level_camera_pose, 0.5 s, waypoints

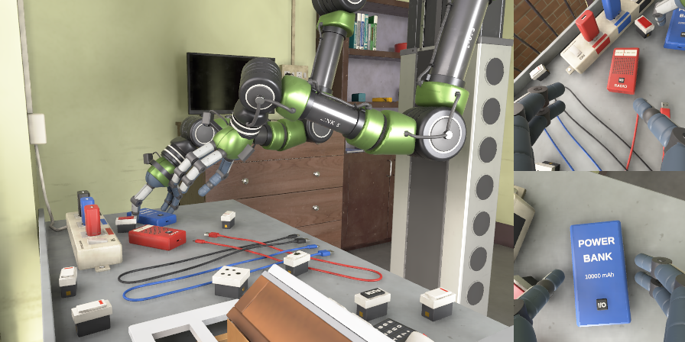R -261 258 977, -35 90 26, 59 0 80, 82, tips 0 -50 145, 12 49 147, -12 49 147. L -122 150 767, -68 74 -4, 31 33 89, 79, tips 0 49 146, 12 -48 147, -12 -47 147. Base. Camera 1003, 0 16 99, 100 0 0
R435564494465590526559500580082t500500500i500500500m500500500 L469538442432574496531533589079t500500500i500500500m500500500 B500500500

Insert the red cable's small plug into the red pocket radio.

R439554491465590526559500580082i500501500
